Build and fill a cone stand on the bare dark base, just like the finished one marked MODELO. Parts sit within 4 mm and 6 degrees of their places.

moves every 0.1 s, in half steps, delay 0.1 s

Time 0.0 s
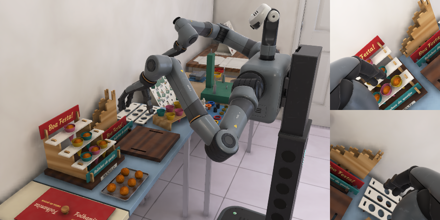C525 R505625628500600500413500549096t517487622i529606624m506607625r482607621e578589688 L476631538500600501588501452096t517513622i529394623m506393625r482393621e550641484

hold
R500496500 L500496500
R500484500e500484500 L500484500e500484500
R500468500e500468500 L500468500e502468500
R502454500e500456500 L502454500e500456500
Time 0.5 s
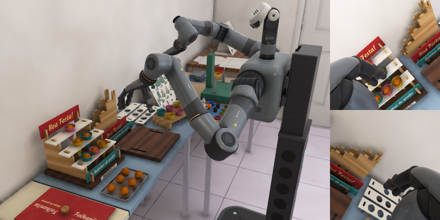C525 R505621628500600500413500549096t517487622i529606624m506607625r482607621e578585688 L476628538500600501588501452096t517513622i529394623m506393625r482393621e550638484

R502448502e502452500 L502448500e496452501
R500448502e502454500 L502448500e496452501
R500456500e500458500 L500456500e498458500
R500462500e500460500 L500460500e500460500
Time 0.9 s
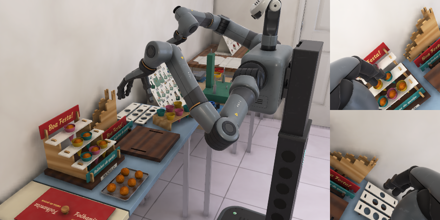C525 R505610628500600500413500549096t517487622i529606624m506607625r482607621e578575688 L476617538500600500588501452096t517513622i529394623m506393625r482393621e550628484

R500460500e500460500 L500460500e500460500
R500460500e500460500 L500462500e500460500
R502460500e500460500 L500460502e500460500
R502462500e500460500 L500460502e500460500
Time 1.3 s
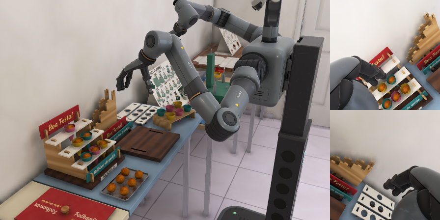C525 R505602628500600500413500549096t517487622i529606624m506607625r482607621e578567688 L476608538500600501588501452096t517513622i529394623m506393625r482393621e550619484

R500466500e500462500 L500466500e502464500
R500478500e498470502 L500478500e508472499
R500490500
hold
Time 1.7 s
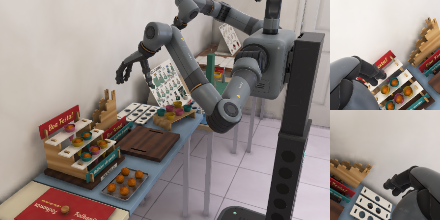C525 R505596628500600500413499549096t517487622i529606623m506607625r482607621e578560688 L476603539500600501588501452096t517513622i529394623m506393625r482393621e551613484

hold
hold
hold
B500500501
B500500506
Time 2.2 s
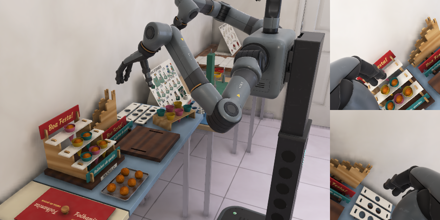C525 R505597628500600500413500549096t517487622i529606623m506607625r482607621e578561688 L476604539500600501588501452096t517513622i529394623m506393625r482393621e551613484

B500500516
B500500528
L502500496 B500500538
R499498494 L501500494 B500500547
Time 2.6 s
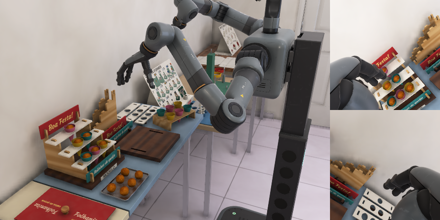C525 R503597622500600500410500544096t517487622i529606623m506607625r482607621e571561685 L479603531500600500590500457096t517513622i529394623m506393625r482393621e558613479

B500500554
B500500561
L502498498 B500500567
B500500573
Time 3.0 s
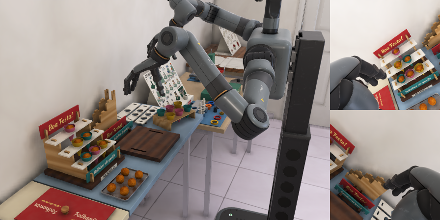C525 R498597600500600500404500529096t517487622i529606623m506607625r482607621e554561673 L490603507500600500596501473096t517513622i529394623m506393625r482393621e578613469

R502500498 L502500498 B500500577
B500500581
B500500582
B500500583
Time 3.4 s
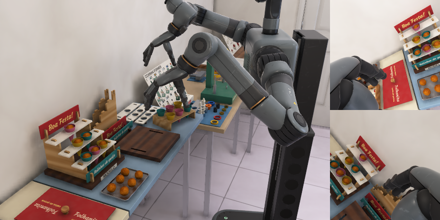C525 R498597571500600500400500506096t517487622i529606624m506607625r482607621e535561654 L512603478499600500600501495096t517513622i529394623m506393625r482393621e606614461

B500500581
B500500579
B500500575
B500500570
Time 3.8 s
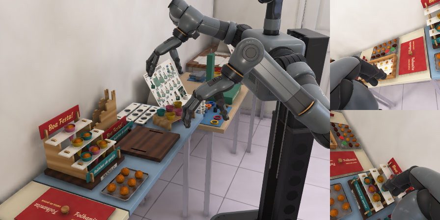C525 R505597541500600500402500482096t517487622i529606623m506607625r482607621e521561632 L540603454499600500598501519096t517513622i529394623m506393625r482393621e636614460

B500500564
B500500558
B500500549
L497498503 B500500540
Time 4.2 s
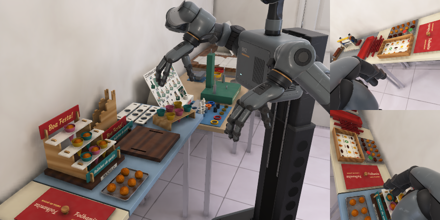C525 R515597520499600500407500464096t517487622i529606623m506607625r482607621e515561613 L566603441499600500593501537096t517513622i529394623m506393625r482393621e657614464

B500500531
R497500503 B500500521
B500500511
R497500503 L497500503 B504500503
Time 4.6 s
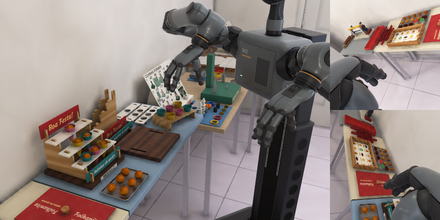C525 R521597511499600500410499456096t517487622i529606623m506607625r482607621e513561605 L579603436499600500589501545096t517513622i529394623m506393625r482393621e666613467

B514500500
L494500500 B529500499
B543500499
B553500499
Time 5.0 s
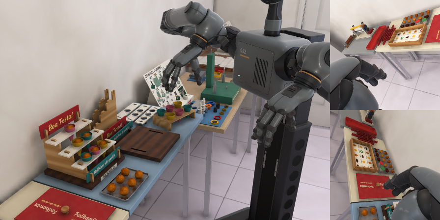C525 R515596508499600500410499456096t517487622i529606624m506607625r482607621e503561600 L573602434499600500589501545096t517513622i529394623m506393625r482393621e656613462

B557500499
B556500500
B549500500
B538500500
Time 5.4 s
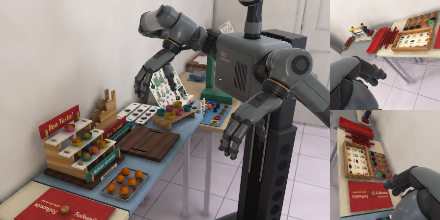C525 R491597496500600500410500456096t517487622i529606623m506607625r482607621e482561590 L548604422500600500589500545096t517513622i529394623m506393625r482393621e634613451

B525500500
hold
B501500495
B498500485
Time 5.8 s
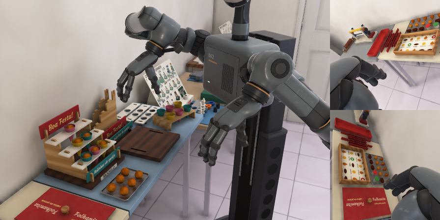C525 R483597492500600500410500456096t517487622i529606623m506607625r482607621e476561587 L540604418500600500589500545096t517513622i529394623m506393625r482393621e628613448

R505496506 B499500472
L494500503 B500500461
R489504503 B501500452
B501500444
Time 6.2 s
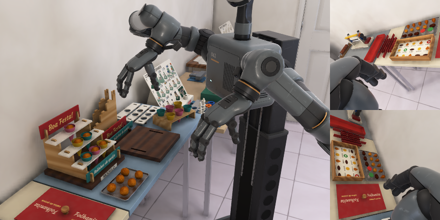C525 R479596502499600500407499464096t517487622i529606623m506607625r482607621e479561599 L529603423499600500593501537096t517513622i529394623m506393625r482393621e616613445

L499500501 B500500437
R505496504 L503498503 B500500431
B500500427
B500500422
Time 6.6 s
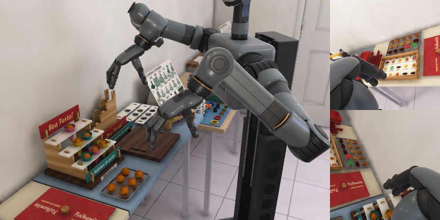C525 R468596524499600500402499482096t517487622i529606623m506607625r482607621e488561620 L502603437499600500598501519096t517513622i529394623m506393625r482393621e591613441

L496500502 B500500419
B500500418
B500500419
B500500420
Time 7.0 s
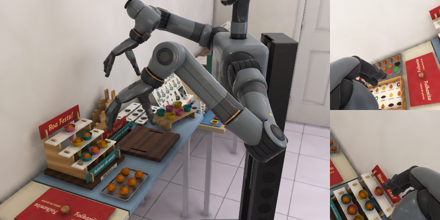C525 R461597554500600500400500506096t517487622i529606623m506607625r482607621e504561643 L473604461500600500600500495096t517513622i529394623m506393625r482393621e561613444

B500500423
B500500428
B500500434
L500500498 B500500442
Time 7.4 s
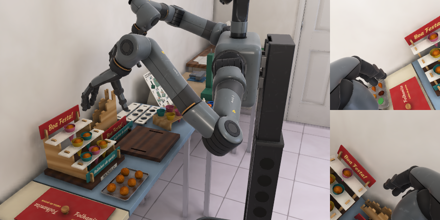C525 R462597583500600500404500528096t517487622i529606623m506607625r482607621e522561659 L453603490500600500596500473096t517513622i529394623m506393625r482393621e535613453

B500500450
B500500459
L502500496 B500500469
R500500496 B500500479
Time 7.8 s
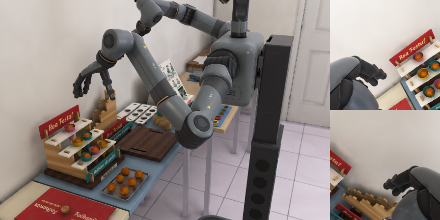C525 R466597601500600500409500542096t517487622i529606623m506607625r482607621e535561667 L444603509500600500591500459096t517513622i529394623m506393625r482393621e521613461

B500500490
L502500496
hold
hold
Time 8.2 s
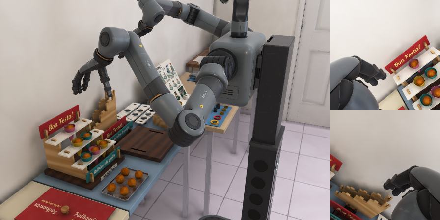C525 R466597604500600500410500544096t517487622i529606623m506607625r482607621e536561668 L442603513500600500590501457096t517513622i529394623m506393625r482393621e519613462

hold
hold
hold
E491503
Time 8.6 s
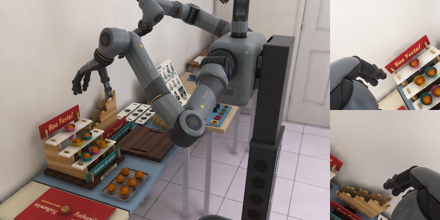C525 R466597603500600500410500544096t517487622i529606623m506607625r482607621e536561667 L442603513500600500590501457096t517513622i529394623m506393625r482393621e519613462

E470509
E448516
E441518
E455513
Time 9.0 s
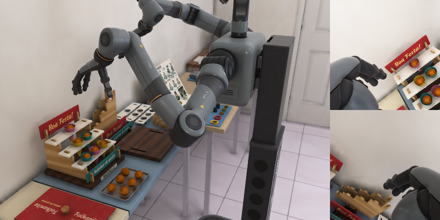C525 R466597603500600500410500544096t517487622i529606623m506607625r482607621e536561667 L442603513500600501590501457096t517513622i529394623m506393625r482393621e519613462

hold
hold
hold
hold
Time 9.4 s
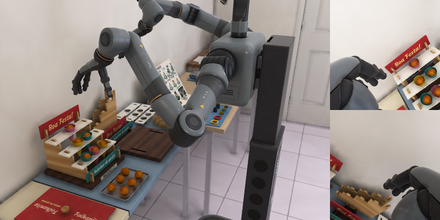C525 R466597603500600500410500544096t517487622i529606623m506607625r482607621e536561667 L442603513500600500590501457096t517513622i529394623m506393625r482393621e519613462

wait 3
Lr500501500
Lr502518501
Lr504547491
Lr505561462
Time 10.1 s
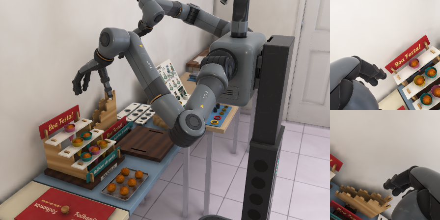C525 R466597603500600500410500544096t517487622i529606623m506607625r482607621e536561667 L442603513500600500590501457096t517513622i529394623m506393625r484417621e519613462

Lr503543447
hold
hold
Lr500500495
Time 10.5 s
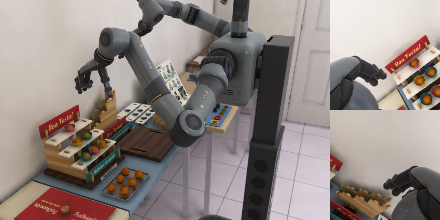C525 R466597603500600500410500544096t517487622i529606623m506607625r482607621e536561667 L442603513500600500590501457096t517513622i529394623m506393625r487460569e519613462

L500502500t500498501i500502501m500502500
L501516502t500493502i499507501m500508500
L501534504t500489502i499511501m500512500
L503558508t500490501i499512500m500512500
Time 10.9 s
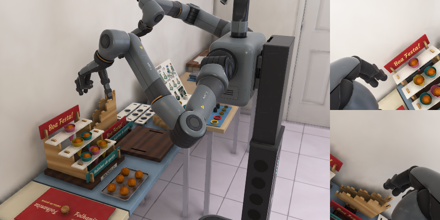C525 R466597603500600500410500544096t517487622i529606623m506607625r482607621e536561667 L442607513500600500590501457088t517506624i528402625m506401625r487460567e521615462

L504578511t500488500i499511500m500512500
L506594513t500490500i499512500m500512500
L509602514t500490500i499512500m500512500
L512604515500498500500t500489500i500505500m500505500
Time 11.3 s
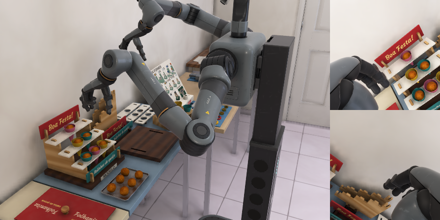C525 R466597603500600500410500544096t517487622i529606623m506607625r482607621e536561667 L444626515500600500590500457059t517493624i527418625m506416625r487460567e530623463

L514604516i500504500m500505500
L515604518i500505499m500504499r500500499
L517602518t500501500i500502500m500501500r500499500
L519602519500498500500t500498499i500502500m500502500r500499500
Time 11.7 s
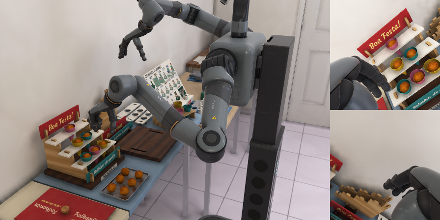C525 R466597603500600500410500544096t517487622i529606623m506607625r482607621e536561667 L447649519500600500591500458047t517485624i526423624m506421624r487460566e540630464

L522602520t501484497i499507499m500508498r500500498
L522598520t500498500i500501500m500501500r500501500
L523592517t499504501i500497501
L520580516500498500500t499508501r500500501
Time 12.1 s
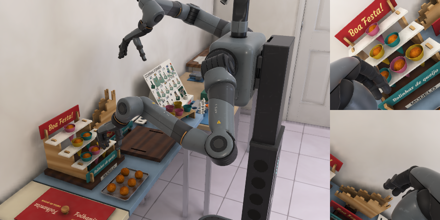C525 R466597603500600500410500544096t517487622i529606623m506607625r482607621e536561667 L451670523500600500591500459041t517481623i526424625m506423624r487460566e549635468

L517566513i500498500
L511548509
L508532506
L503516503
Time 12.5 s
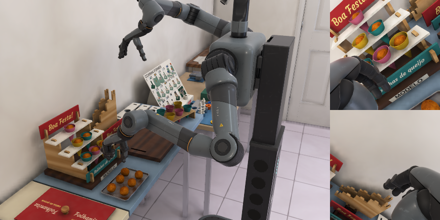C525 R466597603500600500410500544096t517487622i529606623m506607625r482607621e536561667 L454681525500600500591500459046t516485624i526422625m506422624r487460567e553638470

hold
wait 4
L500498500
hold
hold
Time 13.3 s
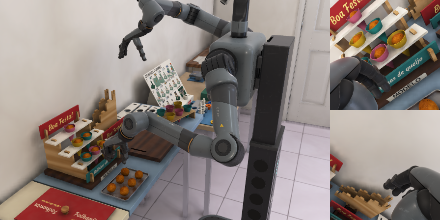C525 R466597603500600500410500544096t517487622i529606623m506607625r482607621e536561667 L454681525500600500591500459046t516485624i526422625m506422624r487460567e553638470

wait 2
R501504496497500499500
R502510487491498499500
R503516478484496497500e499510504
R504522469480494496500e503508508
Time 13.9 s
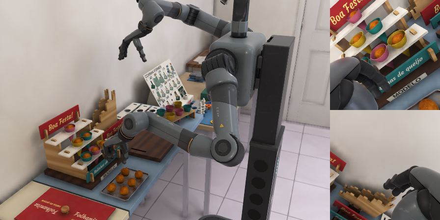C525 R467599600501600494410503543096t517487622i529606623m506607625r482607621e536562668 L454681525500600500591500459046t516485624i526422625m506422624r487460567e553638470

R507526459473494495500e500514506
R511530447463494492500e498524507
R515530438456494490500e499528509
R516526431449496488500e499530509
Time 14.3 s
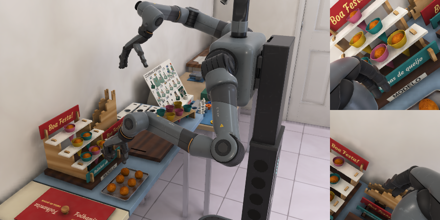C525 R469605589507595470409518536096t517487622i529606623m506607625r482607621e536566669 L454681525500600500591500459046t516485624i526422625m506422624r487460567e553638470

R519520426442500486500e502530512
R519510421435504482500e503538514
R519498419430508480500e502542512
R516484423424514475500e505548515
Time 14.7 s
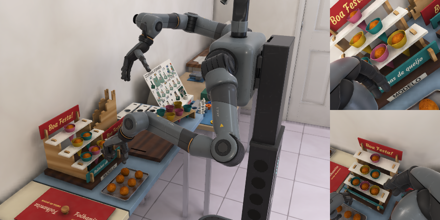C525 R473606571516570431413543524096t517487622i529606623m506607625r482607621e536574672 L454681525500600500591500459046t516485624i526422625m506422624r487460567e553638470

R508468430418522471500e508548516
R495452442412528465500e509548514
R479440458408536460500e505554509
R462432477403542453500e506556506
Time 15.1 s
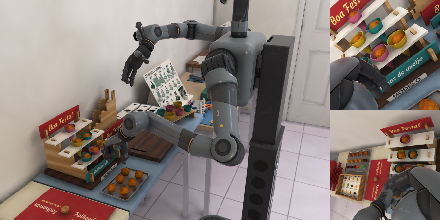C525 R472595557509512401430572502096t517487622i529606623m506607625r482607621e537584674 L454681525500600500591500459046t516485624i526422625m506422624r487460567e553638470

R446426497398548444500e508560504
R431430522395552435500e506562498
R423438546390552428500
R417452567384550421500
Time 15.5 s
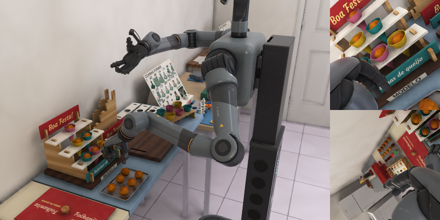C525 R457578561463447424461583460096t517487622i529606623m506607625r482607621e539596674 L454681525500600500591500459046t516485624i526422625m506422624r487460567e553638470

R416472582377548420500
R424496592375544420500e504562480
R435518594377538426500e505556479
R448536594379536432500e505554477
